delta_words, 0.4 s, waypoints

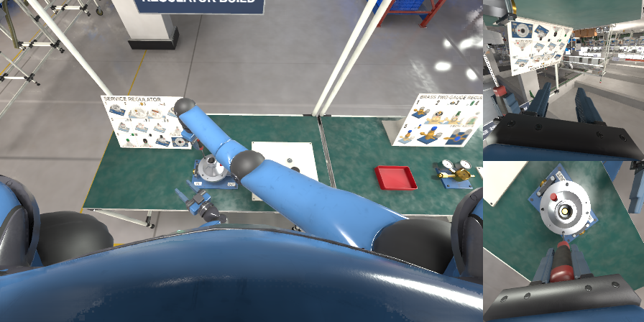R -191 709 445, 0 100 0, -52 0 -86, 30. L -251 767 259, -75 -3 66, -64 -22 -74, 49. Base. Camera 942, 0 89 45, 100 0 0

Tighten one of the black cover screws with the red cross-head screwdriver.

R right 1 down 2 away 2 cw 51 close 30 L away 1
